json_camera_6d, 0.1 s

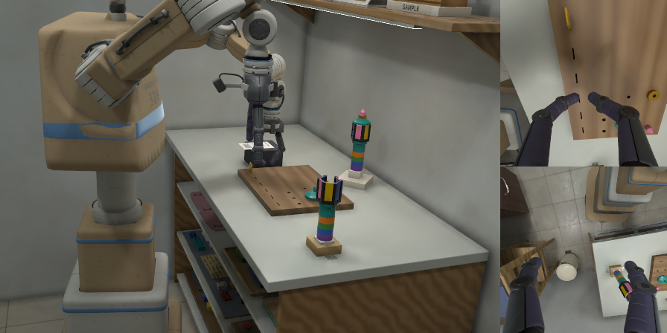R 7 -44 1158, -5 94 33, -11 -34 94, 126, tips 0 -74 146, 0 74 147. L 57 -18 1837, -4 94 33, 97 -5 25, 12, tips 0 15 145, 0 -14 146. Base. Camera 701, 5 -94 -34
{"right": {"position": [0.007, -0.044, 1.158], "rotation": [-0.993, -0.010, -0.118, -0.108, -0.337, 0.935], "gripper": 0.126, "thumb": [0.000, -0.074, 0.146], "index": [0.000, 0.074, 0.147]}, "left": {"position": [0.057, -0.018, 1.837], "rotation": [-0.252, -0.331, 0.909, 0.967, -0.046, 0.251], "gripper": 0.012, "thumb": [0.000, 0.015, 0.145], "index": [0.000, -0.014, 0.146]}, "base": [0.000, 0.000, 0.000]}

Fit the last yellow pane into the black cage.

{"right": {"position": [0.007, -0.044, 1.158], "rotation": [-0.993, -0.010, -0.118, -0.108, -0.337, 0.935], "gripper": 0.126, "thumb": [0.000, -0.074, 0.146], "index": [0.000, 0.074, 0.147]}, "left": {"position": [0.057, -0.018, 1.837], "rotation": [-0.252, -0.332, 0.909, 0.967, -0.047, 0.251], "gripper": 0.012, "thumb": [0.000, 0.015, 0.145], "index": [0.000, -0.014, 0.146]}, "base": [-0.010, 0.045, 0.024]}
